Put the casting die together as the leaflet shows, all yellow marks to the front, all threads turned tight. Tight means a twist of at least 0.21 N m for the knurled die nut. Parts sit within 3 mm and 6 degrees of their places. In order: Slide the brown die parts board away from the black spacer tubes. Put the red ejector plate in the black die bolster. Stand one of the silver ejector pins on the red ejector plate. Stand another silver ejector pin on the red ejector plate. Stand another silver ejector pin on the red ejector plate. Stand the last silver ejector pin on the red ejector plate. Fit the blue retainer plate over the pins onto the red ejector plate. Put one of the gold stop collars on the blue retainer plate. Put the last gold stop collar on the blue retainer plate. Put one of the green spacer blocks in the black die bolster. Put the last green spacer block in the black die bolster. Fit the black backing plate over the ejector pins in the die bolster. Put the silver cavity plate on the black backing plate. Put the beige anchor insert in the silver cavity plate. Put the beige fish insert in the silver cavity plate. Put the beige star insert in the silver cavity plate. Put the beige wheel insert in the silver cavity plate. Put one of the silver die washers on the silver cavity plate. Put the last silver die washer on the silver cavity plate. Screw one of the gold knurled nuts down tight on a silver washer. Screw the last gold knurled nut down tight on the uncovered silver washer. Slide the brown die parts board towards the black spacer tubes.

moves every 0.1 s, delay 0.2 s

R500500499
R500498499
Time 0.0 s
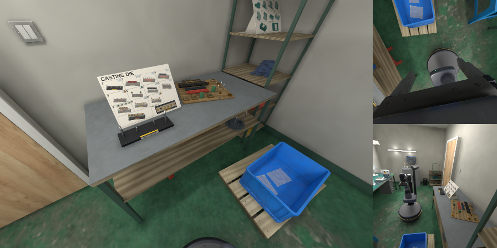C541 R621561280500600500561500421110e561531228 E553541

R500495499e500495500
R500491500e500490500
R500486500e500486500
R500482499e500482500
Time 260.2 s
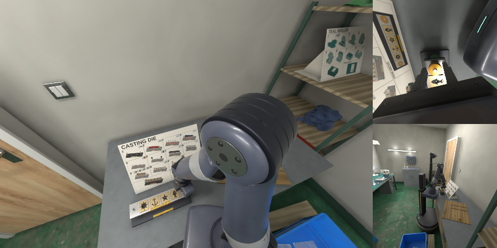C545 R499671302500600500571500430040e522534278 E509545

R501499500501440500500
R500499499500440500500
R501500500500440500500
R501500500500440499500
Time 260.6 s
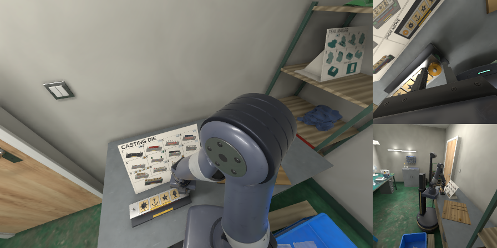C545 R499671302500600501599500511040e522534278 E509545

R501500500500441499500
R500500499500441500500
R501500499500440500500
R501499500501441500500
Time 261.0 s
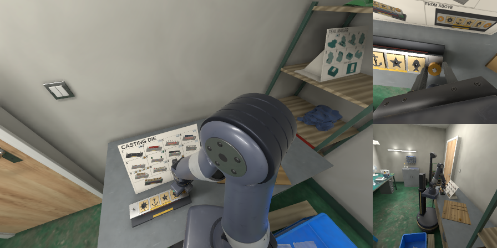C545 R499671302500600500553500585040e522534278 E509545

R501499500501441500500
R501500500500441500500
R501500500500446500500
R501499500500465500500
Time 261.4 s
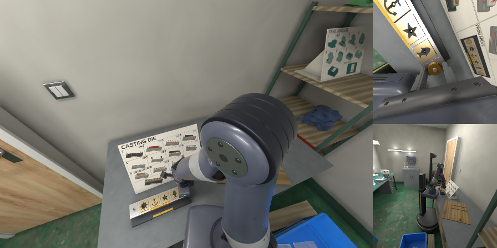C545 R499671302500600501467499594040e522534278 E509545

R501499500500487500500
hold
hold
R501500499500525500493
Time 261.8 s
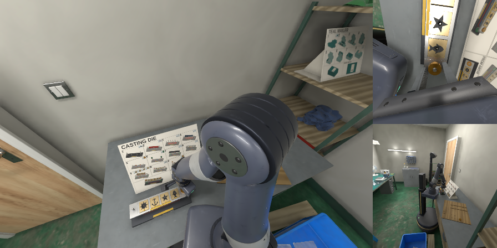C545 R499671302500600500431500572040e522534278 E509545

R501500499500550500500
R500500500500559500500
R500500500500560500493
R501499500500560501500
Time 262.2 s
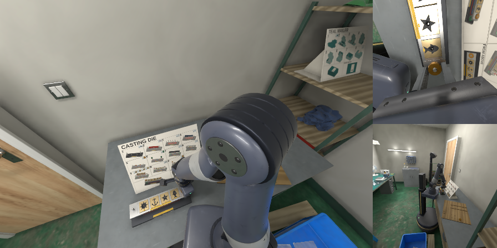C545 R499671302500600501471499596033e522534278 E509545

R501499500500559501500
R501499500500559500500
R501499500500558500493
R501499500500560501504
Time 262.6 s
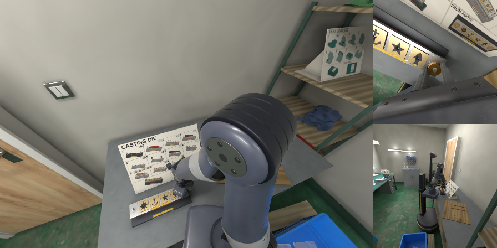C545 R499671302500600501558499582031e522534278 E509545

R501499500500559501500
R501499500500559501500
R501499500500559501500
R501499500500559501500
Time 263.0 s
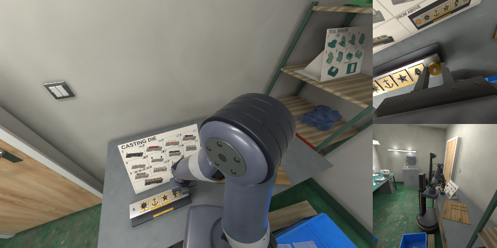C545 R499671302500600501600500505031e522534278 E509545

R501499500500559501500
R501499500500560501500
R501499500500559501500
R501499500500558500500
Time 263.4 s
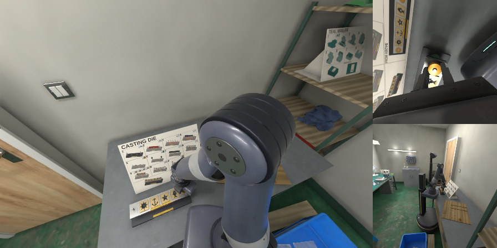C545 R499671302500600500566500425030e522534278 E509545

R501499500500559500500
R501499500500559500500
R501499500500557501500
R501499500500536501504
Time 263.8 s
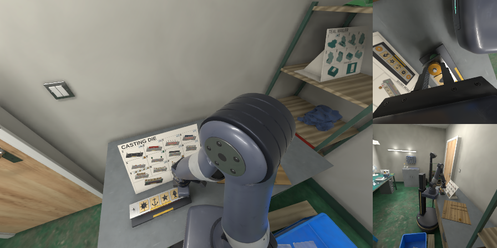C545 R499671302500600500484500401031e522534278 E509545

R501500500500513500500
R501500500500502500504
hold
R501500500500499500500
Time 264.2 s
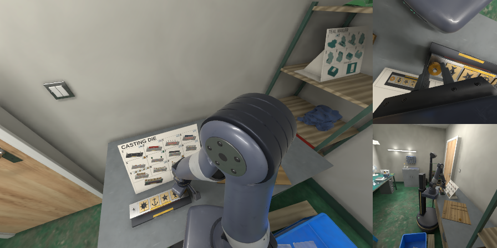C545 R499671302500600500444500417030e522534278 E509545

hold
hold
R501500500500499500510
hold
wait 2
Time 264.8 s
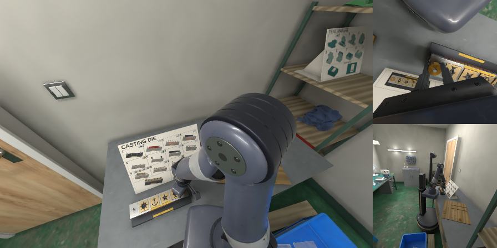C545 R499671302500600500444500417038e522534278 E509545

hold
hold
R503482501500500500504
R508465504500498500500
R527466513500491500500
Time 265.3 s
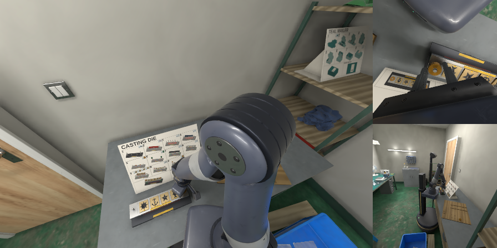C545 R499670302500600500444500417040e524533276 E509545

R545478523500483500500
R555492528500474500500
R559501530500466499500
R558506530501463499500
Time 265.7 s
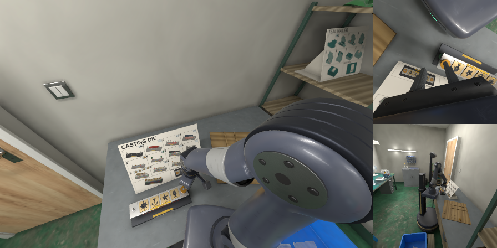C545 R512658310499600500461500408044e537529269 E509545

R558507530501462499500
R560507530500462499500
R559507530500462499500
R560508530501461499500
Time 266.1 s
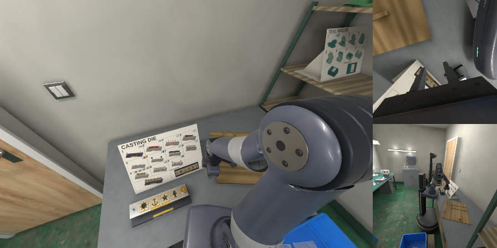C545 R537660323499600500514500401044e543531278 E509545

R559508529501462499500
R558507529500462499500
R559507530500461499500
R559508530501461499500
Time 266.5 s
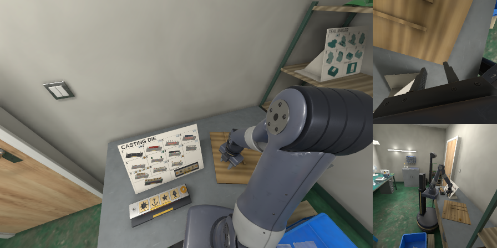C545 R562663335499600500565500424044e553536290 E509545

R559508530501461499500
R558508530500462499500
R558508530500462499500
R557507529501462499500
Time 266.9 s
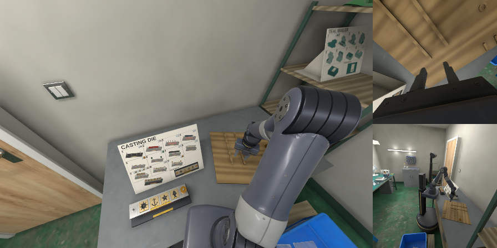C545 R587666349499600500596501474044e566544301 E509545

R557507529501462499500
R558507529500462499500
R558508530500462499500
R556508529501464500500
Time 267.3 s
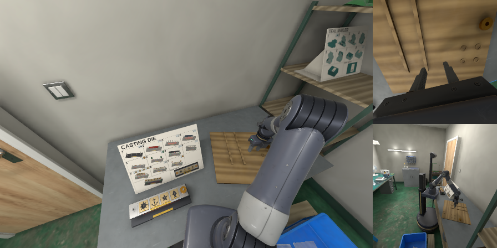C545 R612669362500600500595501530044e580556310 E509545

R556509529501467500500
R550510526501477499500
R542513522501486499500
R525516513500493499500
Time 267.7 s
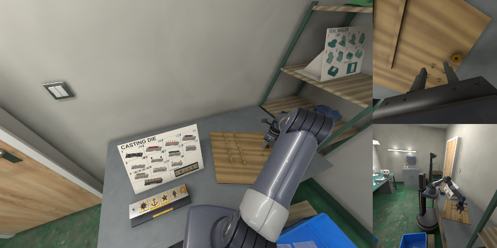C545 R636673375499600500568501573044e593576317 E509545

R510517505
R502510501
hold
hold
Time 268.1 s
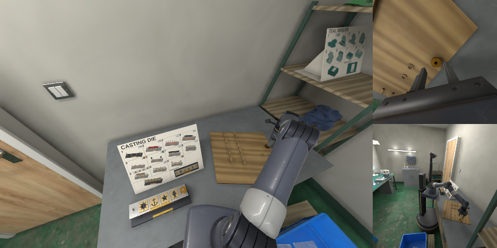C545 R646679380500600499561501579044e597586320 E509545

hold
hold
R499499499
R498499499
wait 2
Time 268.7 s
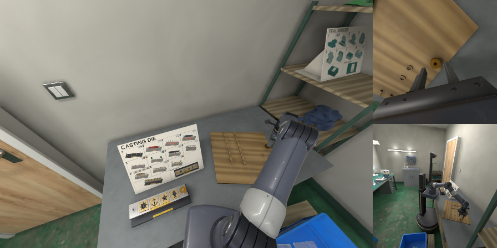C545 R646680380500600499562500579044e597586320 E509545

hold
R501509499
R502518499501501500500
R502519499
R500515498
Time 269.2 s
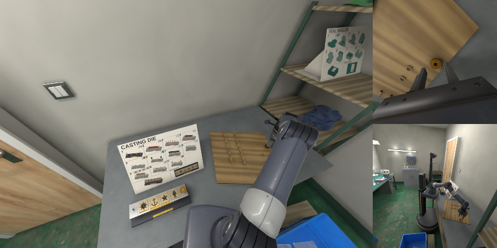C545 R646683380500600500562500579044e598589321 E509545

R500511499
R500507499
R499503499
R499500499
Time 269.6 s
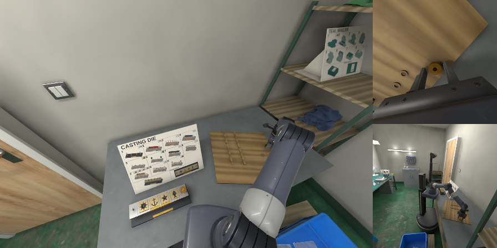C545 R646689380500600500562500578044e598592322 E509545

hold
hold
R499499499500500500460
R499499499500500500460
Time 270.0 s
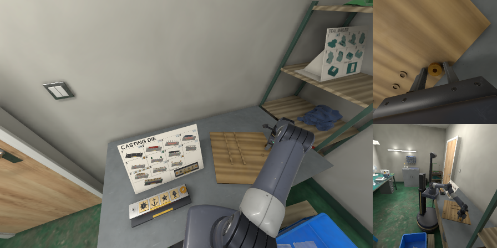C545 R646690380500600500562500578044e598592322 E509545

R500499499500500500460
hold
hold
hold
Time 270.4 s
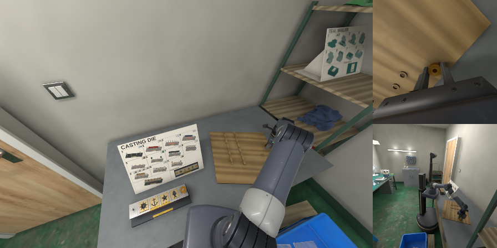C545 R646690380500600500562500578031e598592322 E509545

R494481497
R485465492500498500500
R466466483500493500500
R448479475500487500500
R438486471500479500500
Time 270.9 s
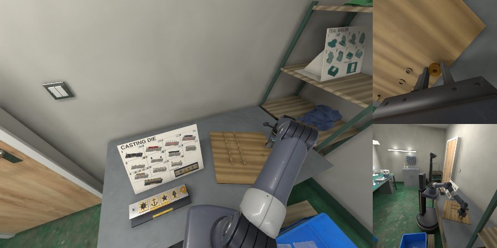C545 R642681378500600500560500580031e594578318 E509545

R437491470499473500500
R438493470499470500500
R436493469499467500500
R436493468500467501500
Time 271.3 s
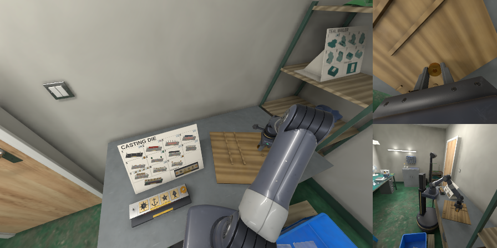C545 R616675366501600500530499595031e579558311 E509545

R437494469500467501500
R437494469499467501500
R438494470499468500500
R438493470500468500500
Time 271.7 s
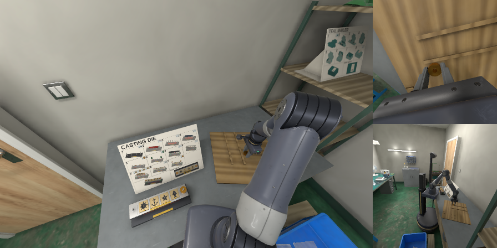C545 R588672352501600501481499598031e565546304 E509545

R438493470500467501500
R438494470499468501500
R437494470499468501500
R438493471500468501500
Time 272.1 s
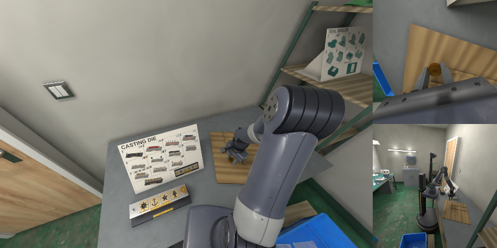C545 R561670339501600501436500577031e550538294 E509545

R438493471500468501500
R437494470499467501500
R437494470499467501500
R438493471500468501500
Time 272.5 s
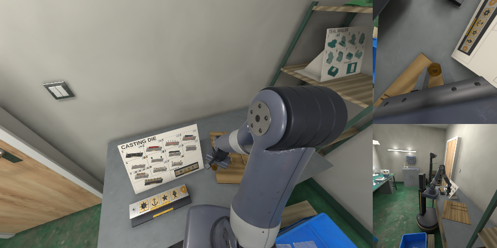C545 R534667326501600501407500537031e538533284 E509545

R438493471499468501500
R436493470499467501500
R438494471499468501500
R438493470499468501500
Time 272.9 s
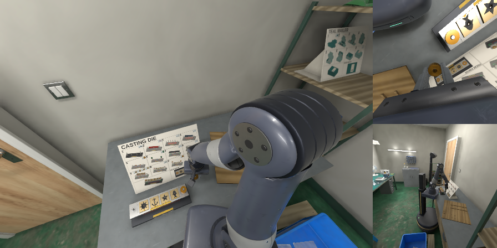C545 R507664313501600500401501488031e528532276 E509545

R437493470499468501500
R437493470499468501500
R438494471499469501500
R437494471499471501500
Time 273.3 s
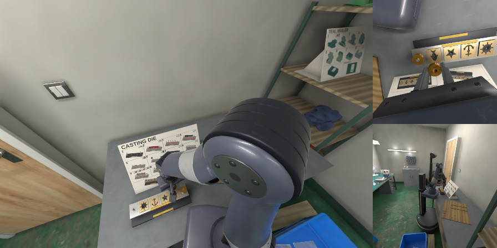C545 R480661299500600500418501442031e518534271 E509545

R436494470500474500500
R441497472500482500500
R449502476499490501500
R468509486499496501500
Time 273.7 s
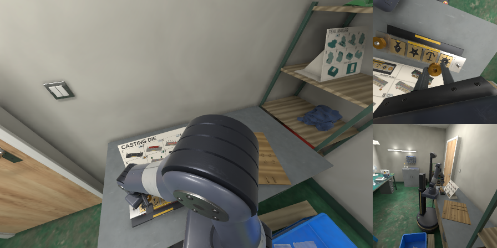C545 R453659286501600501449501414031e505538267 E509545

R486515494
R496512499
R499506500
hold
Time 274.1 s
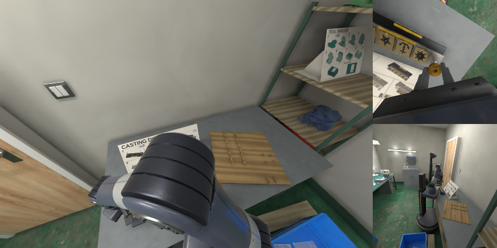C545 R442664281500600500454500411031e497543266 E509545

hold
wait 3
R502500501
R503500501
hold
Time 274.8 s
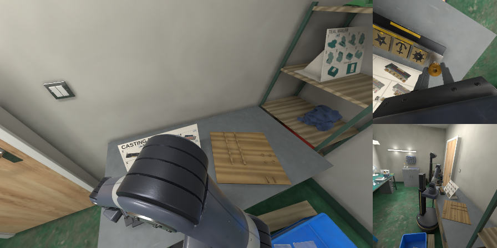C545 R441665281500600500454500411031e496543267 E509545

hold
hold
R501501501
R501503501
R501506501
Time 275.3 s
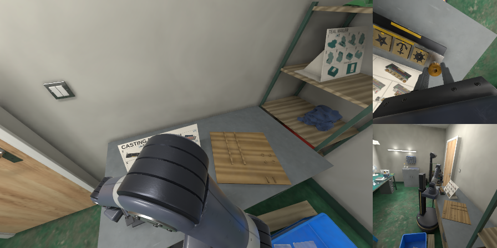C545 R442665281500600500454500411031e496543267 E509545

R501507501
R501507500
R501505500501500500500
R501505500
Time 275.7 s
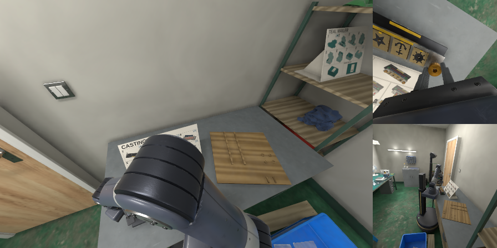C545 R442668282500600500454500411031e494544267 E509545

R500505500
R500503500
hold
hold
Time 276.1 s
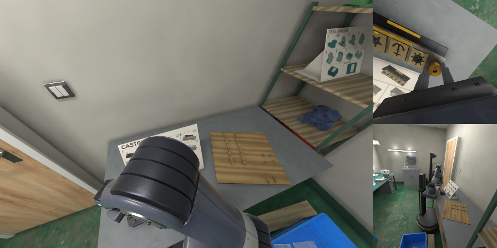C545 R442670282501600500454501411031e493546267 E509545

R500499501500525500500
R500499501500550501500
R500499501500560501500
R501499500500560500500
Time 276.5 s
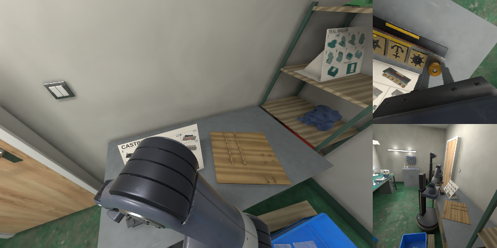C545 R442670282501600500433501426030e493546268 E509545

R501499499500559500500
R501499499500560500500
R500499499500560500500
R500499499500559501500
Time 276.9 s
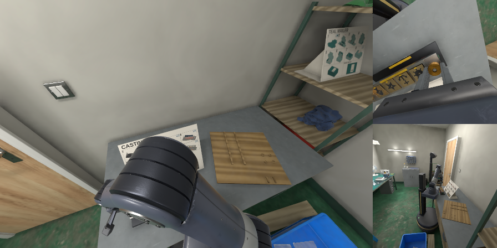C545 R442670282500600500400500506029e493546268 E509545

R500499500500560501500
R499499500500559500500
R499499500500559501500
R499499500501560501500
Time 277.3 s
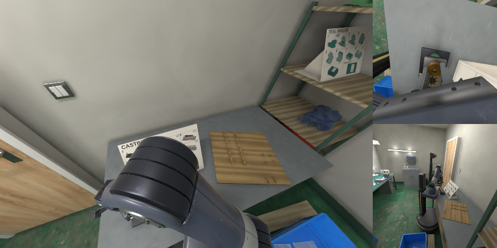C545 R442670282501600500443500582029e493546268 E509545

R499499500501560501500
R499499501501560501500
R499499501501558501500
R499499501501559501500
